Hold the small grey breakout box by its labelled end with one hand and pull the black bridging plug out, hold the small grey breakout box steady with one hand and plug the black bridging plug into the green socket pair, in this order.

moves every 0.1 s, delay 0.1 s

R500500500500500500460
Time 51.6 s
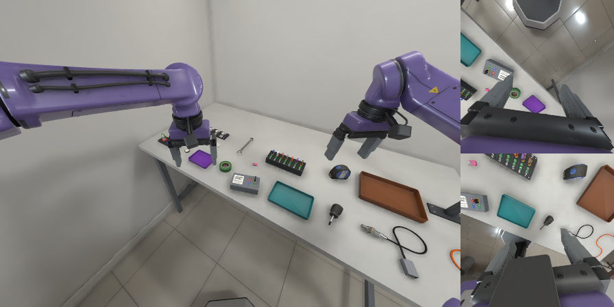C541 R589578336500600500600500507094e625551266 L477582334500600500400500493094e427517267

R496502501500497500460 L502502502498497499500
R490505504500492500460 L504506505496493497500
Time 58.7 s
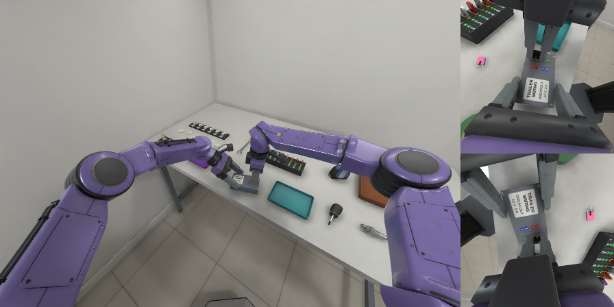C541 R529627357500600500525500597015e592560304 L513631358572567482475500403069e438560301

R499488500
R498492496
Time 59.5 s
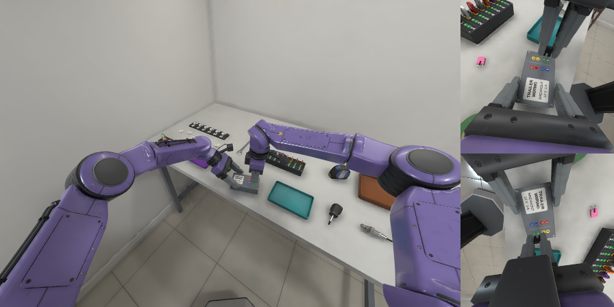C541 R527623352500600501525500597015e594558302 L513631359572567482475500403069e438561301

R500502501
hold
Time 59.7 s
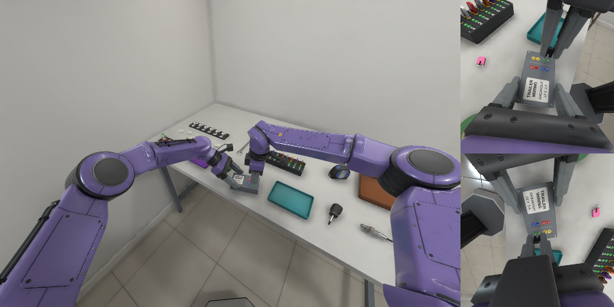C541 R527624352500600500525500597015e594558302 L513631359572567482475500403069e438561301

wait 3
R500503501
R501506501
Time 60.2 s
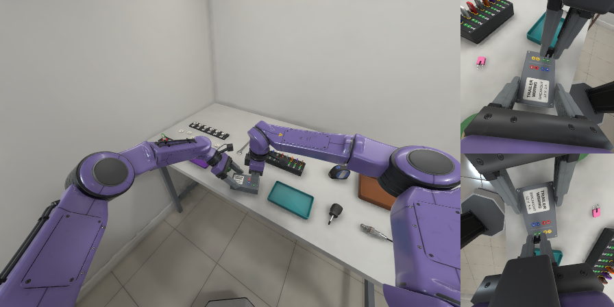C541 R527624352500600500525500597015e594558302 L513631359572567482475500403069e438561301

R501508501
R501508502
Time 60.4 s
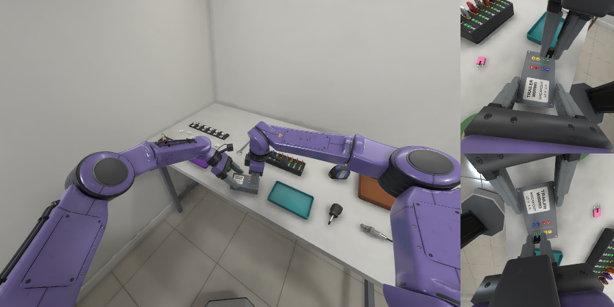C541 R527625352500600500525500597015e594559302 L513631359572567482475500403069e438561301

R500508502
R500508502
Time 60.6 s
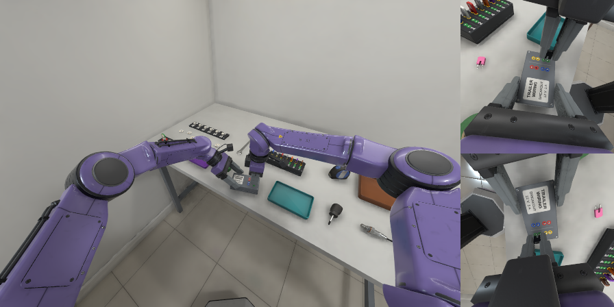C541 R528626352500600500525500597015e594559302 L513631359572567482475500403069e438561301

R500510502
R500510502
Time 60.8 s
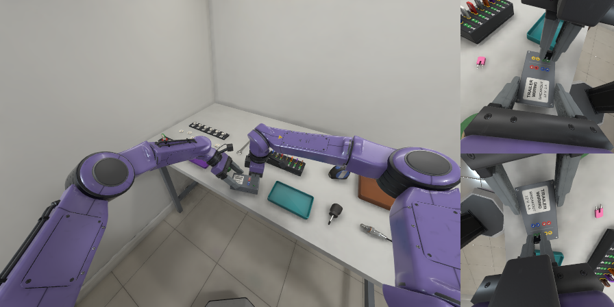C541 R528626352500600500525500597015e594559303 L513631359572567482475500403069e438561301

R500511502
R500512502
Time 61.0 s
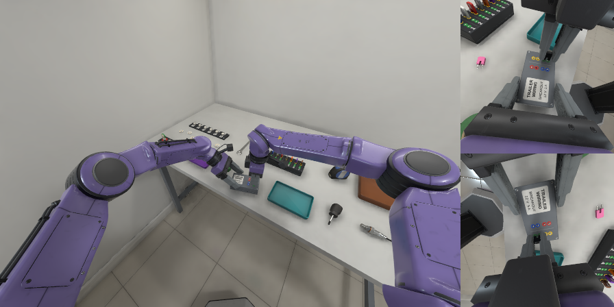C541 R528627352500600500525500597015e594559303 L513632359572567482475500403069e438561302

hold
hold
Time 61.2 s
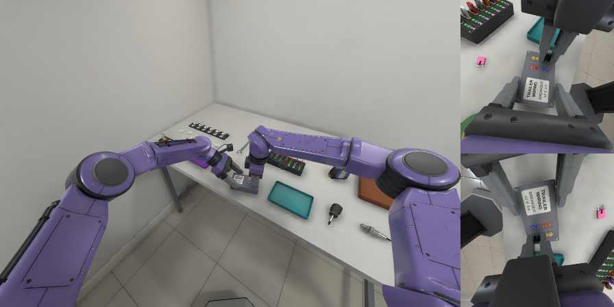C541 R528628352500600500525500597015e594560303 L513631359572567482475500403069e438561302

R500506502
R500504502
R500502502
R500500502
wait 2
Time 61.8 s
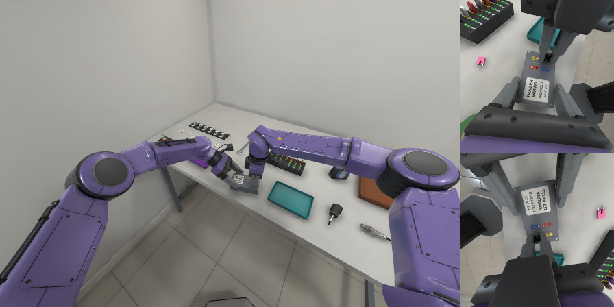C541 R528628352500600500525500597015e594560303 L513631359572567482475500403069e438561301

hold
R500501502500500500525 L500506500e498501499
L500501500e498499499
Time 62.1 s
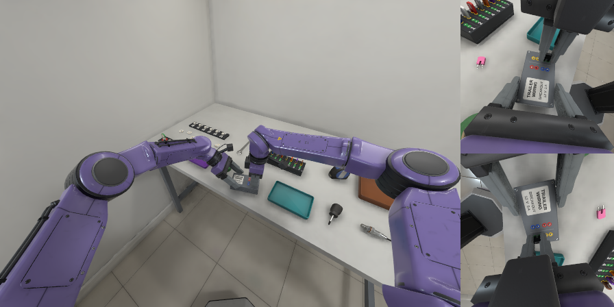C541 R528628352500600500525500597015e594560303 L513631359572567482475500403069e438561301

L500500500e499498499
R500500501 L500500500500500502525e500497499
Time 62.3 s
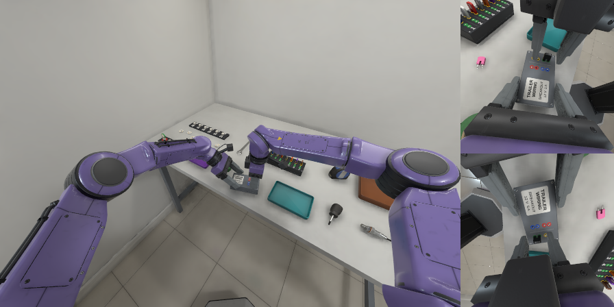C541 R528628352500600500525500597040e594560302 L513631358572567482475500403069e437561301

R501493499
R501483499 L500498499
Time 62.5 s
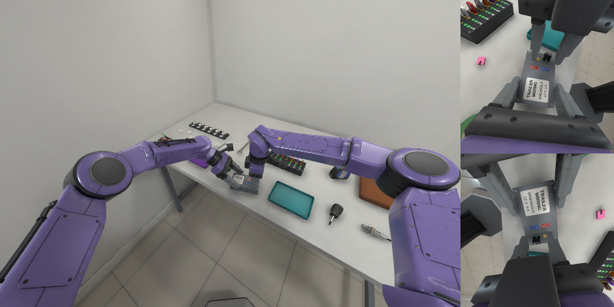C541 R528628351500600500525500597040e594559302 L513631358571568481475500403090e437560300

R504470498 L497489500
R508459498 L493477501
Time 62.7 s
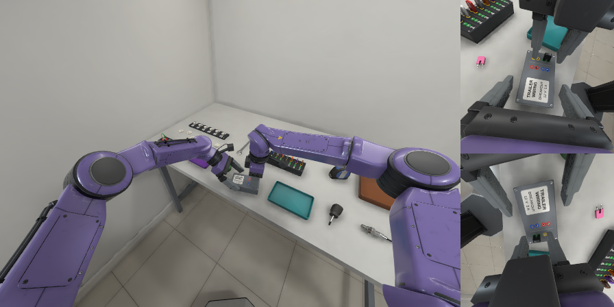C541 R528626351500600500525500597040e594559302 L513631358571568482475499403094e437560300

R515454496 L484460504
R520453494500501500540 L476446506
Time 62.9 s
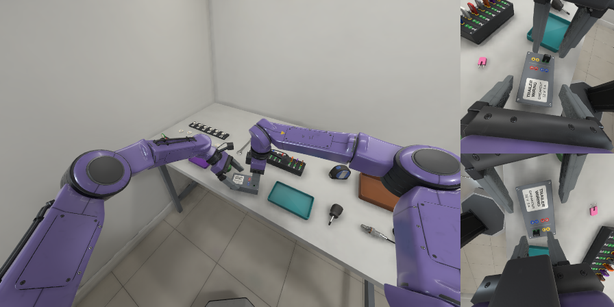C541 R529618351500600500525500597040e596554299 L512627358571568482475500403094e436557299

R523457493500501500540 L470442508
R524463493500500500540 L469446508
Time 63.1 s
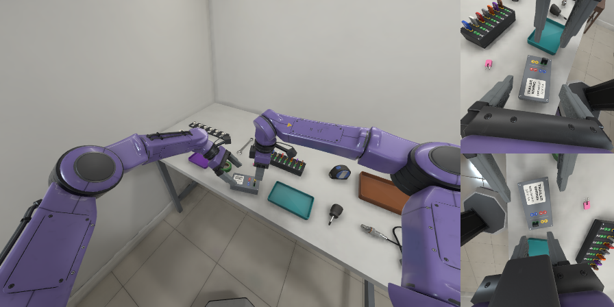C541 R532610350499600500525500597054e599551296 L508618359571569482475500403094e433552298

R520473494499500500524 L474459507
R516482496 L480472505
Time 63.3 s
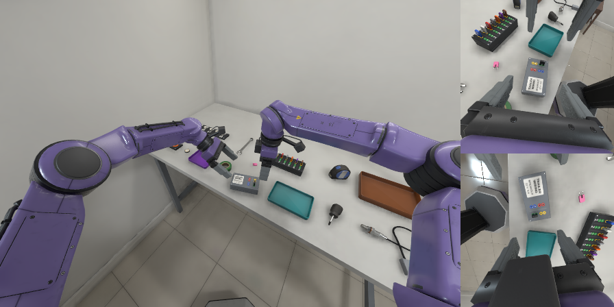C541 R536604349499600501525499597092e601549294 L503609361571569482476500403094e431549296

R509490498 L488485503
hold
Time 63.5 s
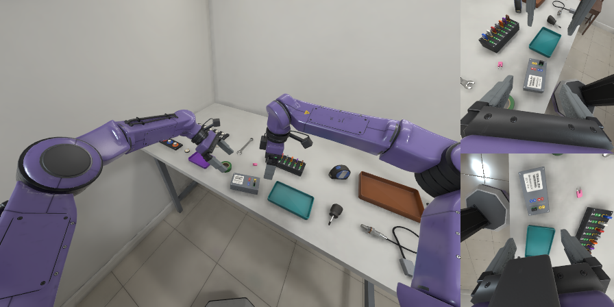C541 R538602349499600500525500597093e602549293 L500606361571569482475500403094e430548296

hold
hold
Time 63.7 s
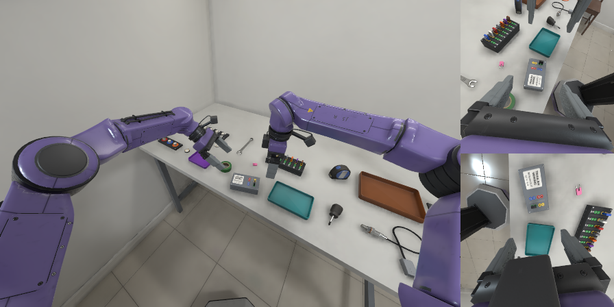C541 R540601348499600500525500597093e603548292 L498604362571569482475500403094e430548295

hold
hold
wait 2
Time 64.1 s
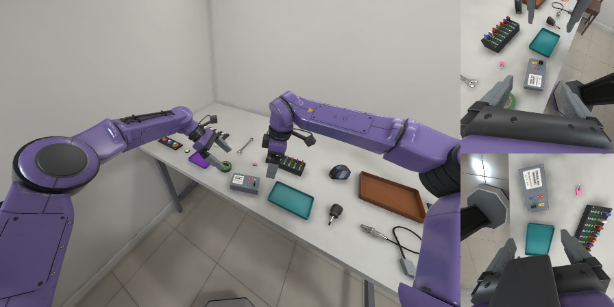C541 R540601348499600500525500597093e602548292 L499604362571568482475500403094e430548295

hold
R500500498
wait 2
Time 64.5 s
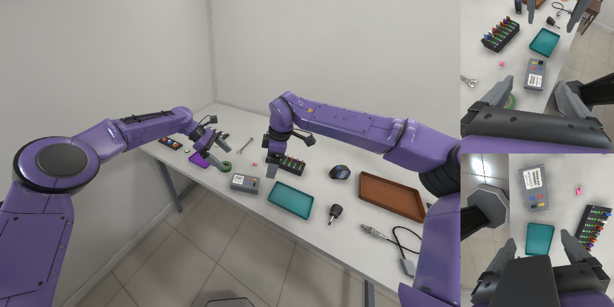C541 R540601348499600500525500597093e603548292 L499604362571568482475499403094e430548295

hold
hold
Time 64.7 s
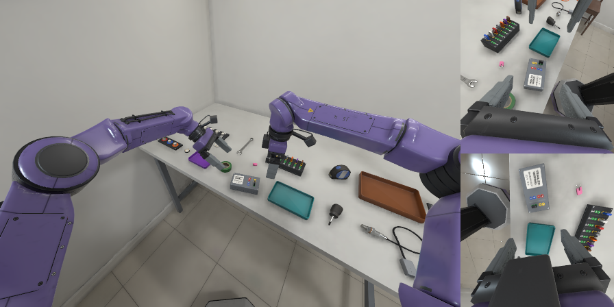C541 R540601348499600500525500597093e603548292 L499604362571568482475500403094e430548296

hold
hold
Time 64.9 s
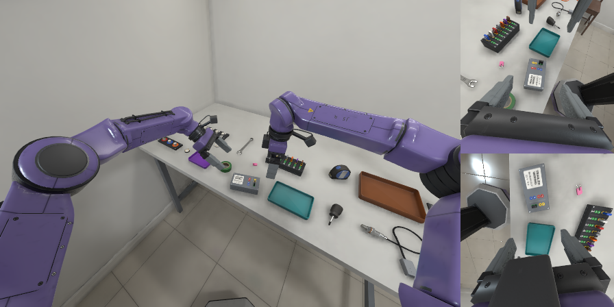C541 R540601348499600500525500597093e603548292 L499604362571568482475500403094e430548296

hold
hold
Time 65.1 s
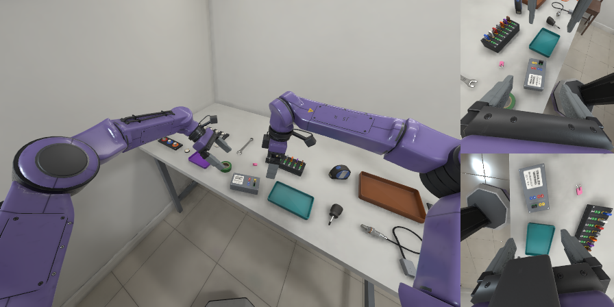C541 R540601348499600500525500597093e603548292 L499604362571568482475500403094e430548296

hold
hold
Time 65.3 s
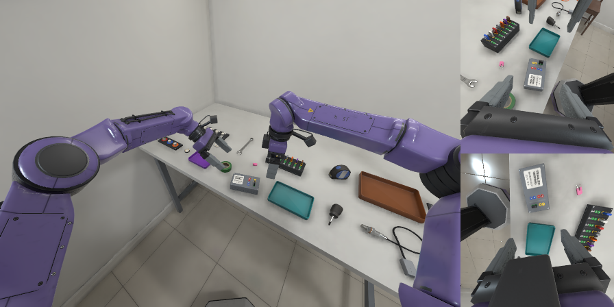C541 R540601348499600500525500597093e603548292 L499604362571568482475500403094e430548296

done
